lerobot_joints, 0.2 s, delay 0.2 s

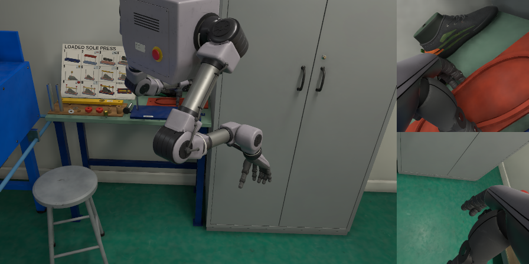R joints -50 6 130 0 -59 0, 143 -299 847, -28 -9 -96, 96 6 -29, 96, tips 15 -12 123, 26 105 124, 5 106 125, -16 106 122, -40 102 103. L joints 5 15 73 -14 -53 50, 476 464 802, -3 2 -100, -73 -68 0, 76, tips 14 -2 126, 25 -94 126, 5 -93 126, -11 -41 60, -27 -37 55. Torso joints 565. Base. Camera -769 -889 1691, 62 59 -51, 71 -71 4
{"right_j1.pos": -50.4, "right_j2.pos": 6.1, "right_j3.pos": 130.2, "right_j4.pos": 0.0, "right_j5.pos": -59.5, "right_j6.pos": 0.0, "right_grip.pos": 100, "right_thumb_x.pos": 15.0, "right_thumb_y.pos": -12.1, "right_thumb_z.pos": 123.1, "right_index_x.pos": 25.9, "right_index_y.pos": 105.4, "right_index_z.pos": 124.4, "right_middle_x.pos": 5.0, "right_middle_y.pos": 106.3, "right_middle_z.pos": 125.3, "right_ring_x.pos": -16.1, "right_ring_y.pos": 106.2, "right_ring_z.pos": 121.7, "right_little_x.pos": -39.7, "right_little_y.pos": 102.0, "right_little_z.pos": 103.2, "left_j1.pos": 4.7, "left_j2.pos": 15.2, "left_j3.pos": 73.1, "left_j4.pos": -14.1, "left_j5.pos": -52.7, "left_j6.pos": 50.5, "left_grip.pos": 79, "left_thumb_x.pos": 14.2, "left_thumb_y.pos": -2.4, "left_thumb_z.pos": 126.2, "left_index_x.pos": 24.8, "left_index_y.pos": -94.2, "left_index_z.pos": 126.2, "left_middle_x.pos": 5.0, "left_middle_y.pos": -92.6, "left_middle_z.pos": 125.5, "left_ring_x.pos": -11.5, "left_ring_y.pos": -40.7, "left_ring_z.pos": 60.5, "left_little_x.pos": -27.1, "left_little_y.pos": -37.4, "left_little_z.pos": 55.0, "t1.pos": 564.7, "forward.pos": 0.0, "left.pos": 0.0, "turn_left.pos": 0.0}

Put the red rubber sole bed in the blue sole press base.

{"right_j1.pos": -50.2, "right_j2.pos": 5.9, "right_j3.pos": 130.2, "right_j4.pos": 0.0, "right_j5.pos": -59.6, "right_j6.pos": -0.1, "right_grip.pos": 100, "right_thumb_x.pos": 15.0, "right_thumb_y.pos": -12.0, "right_thumb_z.pos": 123.1, "right_index_x.pos": 25.9, "right_index_y.pos": 105.4, "right_index_z.pos": 124.4, "right_middle_x.pos": 5.0, "right_middle_y.pos": 106.3, "right_middle_z.pos": 125.3, "right_ring_x.pos": -16.1, "right_ring_y.pos": 106.2, "right_ring_z.pos": 121.8, "right_little_x.pos": -39.7, "right_little_y.pos": 102.0, "right_little_z.pos": 103.2, "left_j1.pos": 4.3, "left_j2.pos": 15.5, "left_j3.pos": 75.0, "left_j4.pos": -14.0, "left_j5.pos": -53.9, "left_j6.pos": 50.3, "left_grip.pos": 62, "left_thumb_x.pos": 17.2, "left_thumb_y.pos": -40.6, "left_thumb_z.pos": 121.2, "left_index_x.pos": 23.8, "left_index_y.pos": -73.9, "left_index_z.pos": 126.2, "left_middle_x.pos": 5.0, "left_middle_y.pos": -74.2, "left_middle_z.pos": 123.5, "left_ring_x.pos": -11.5, "left_ring_y.pos": -41.7, "left_ring_z.pos": 56.5, "left_little_x.pos": -27.1, "left_little_y.pos": -38.4, "left_little_z.pos": 52.9, "t1.pos": 564.8, "forward.pos": 0.1, "left.pos": -0.1, "turn_left.pos": 0.0}
